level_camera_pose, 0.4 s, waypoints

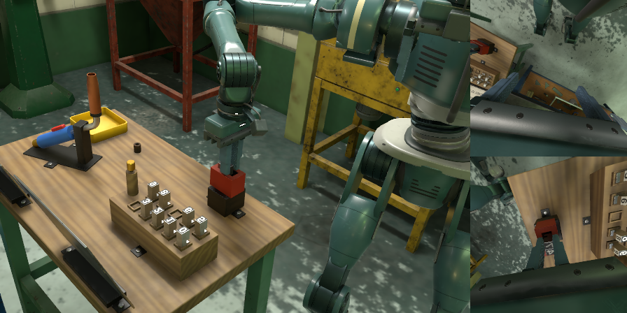R 22 521 775, -1 100 1, -70 0 -71, 17. L 331 262 648, 0 100 0, 88 0 -48, 110. Base. Camera 630, 3 54 84, 100 -6 0
R506630444499600501430500429017 L583566412500600500588500452110 B500500500

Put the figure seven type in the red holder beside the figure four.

R505631444499600501430500429031
